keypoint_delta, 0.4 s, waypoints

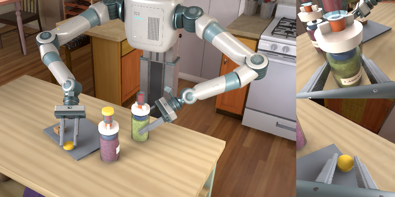R -312 853 1060, 5 60 -80, -100 0 -6, 44. L -19 823 1153, -84 47 -27, -31 0 95, 79. Base. Camera 887, 1 51 86, 100 -3 0

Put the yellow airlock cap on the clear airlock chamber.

R561364521523500515546501497 L500502500501501496499501505 B500500500
